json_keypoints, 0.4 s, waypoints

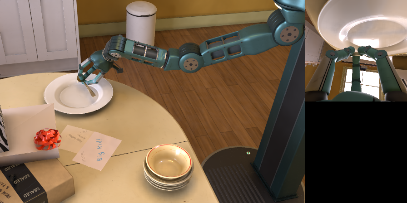R 753 -255 809, 67 -14 -73, 44 87 24, 4, tips 0 -13 154, 12 7 152, -5 3 147. Camera 869 1002 1692, -24 -74 -62, -96 27 5
{"arm": {"points": [673.3, -238.2, 896.7, 748.0, -265.1, 805.9, 758.6, -244.0, 811.6], "thumb": [0.0, -12.6, 153.7], "index": [11.5, 6.7, 152.5], "middle": [-4.7, 2.7, 147.2]}}

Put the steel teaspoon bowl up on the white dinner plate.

{"arm": {"points": [673.4, -238.5, 868.4, 749.0, -263.5, 778.1, 757.7, -246.1, 782.8], "thumb": [0.0, -7.1, 151.5], "index": [7.3, 4.3, 150.0], "middle": [6.8, -3.4, 139.3]}}
